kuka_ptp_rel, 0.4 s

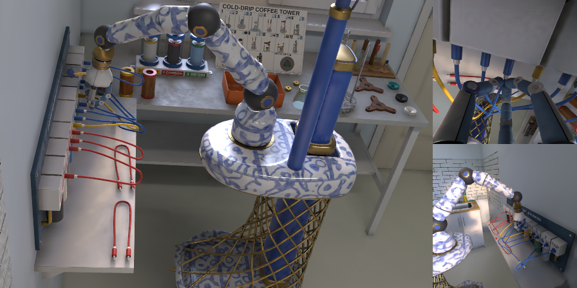R joints -15 37 -34 91 27 53 77, 587 -80 189, 13 0 -99, -27 -96 -4, 2, tips 0 -11 145, 7 5 144, -4 6 143. Torso joints 562. Base. Camera 508 1518 1253, -17 -79 -59, -98 11 14

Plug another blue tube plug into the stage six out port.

PTP_REL {A1 -0.75, A2 -1.25, A3 -0.22, A4 2.09, A5 -0.15, A6 -1.71, A7 -0.25}
GRIP(21.3)
SET_thumb({thumb_x 0.0, thumb_y -21.6, thumb_z 6.4})
SET_index({index_x 23.6, index_y 14.0, index_z 9.8})
SET_middle({middle_x -24.0, middle_y 13.5, middle_z 9.4})
